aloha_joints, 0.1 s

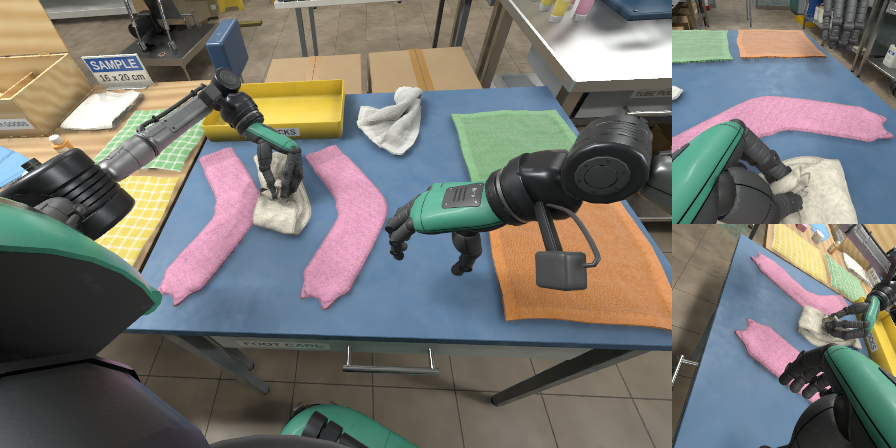R joints 80 35 -79 114 87 -61 -19, 386 54 901, -1 0 -100, -7 100 0, 63, tips 15 7 124, 21 86 125, 4 86 125, -12 86 122, -28 90 109. L joints 51 54 -38 59 112 -103 -53, 451 359 838, -57 -29 -77, -45 89 1, 2, tips 15 -33 125, 21 -49 125, 6 -52 126, -13 -48 122, -27 -49 110. Torso joints 228. Base. Head 29 45. Camera 149 39 1271, 51 34 -79, 47 -88 -7
[0.882, 0.950, -0.655, 1.027, 1.956, -1.791, -0.920, 0.02, 0.015, -0.033, 0.125, 0.021, -0.049, 0.125, 0.006, -0.052, 0.126, -0.013, -0.048, 0.122, -0.027, -0.049, 0.110, 1.401, 0.603, -1.384, 1.998, 1.526, -1.060, -0.327, 0.66, 0.015, 0.007, 0.124, 0.021, 0.086, 0.125, 0.004, 0.086, 0.125, -0.012, 0.086, 0.122, -0.028, 0.090, 0.109, 0.228, 0.000, 0.000, 0.000, 0.498, 0.781]

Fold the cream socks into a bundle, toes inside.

[0.892, 0.934, -0.661, 1.003, 1.945, -1.791, -0.929, 0.00, 0.021, -0.077, 0.103, 0.019, -0.027, 0.114, 0.005, -0.041, 0.120, -0.012, -0.048, 0.121, -0.027, -0.049, 0.110, 1.401, 0.603, -1.384, 1.997, 1.526, -1.061, -0.328, 0.66, 0.015, 0.008, 0.124, 0.021, 0.086, 0.125, 0.004, 0.086, 0.125, -0.012, 0.085, 0.122, -0.028, 0.090, 0.109, 0.228, 0.000, 0.000, 0.000, 0.497, 0.781]
